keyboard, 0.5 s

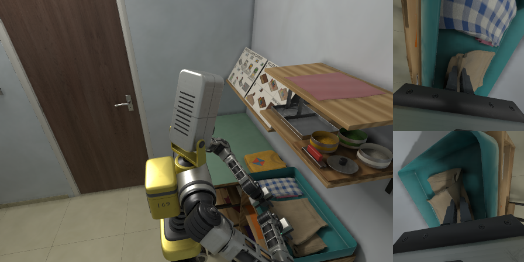R 379 995 625, 60 79 10, -78 61 -13, 9. L 344 992 809, 60 79 10, 78 -61 13, 8. Base. Camera 1826, -3 53 85, 100 5 0

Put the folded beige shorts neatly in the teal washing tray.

R> a2 f2 j1 x4 L> a2 f3 j1 x3
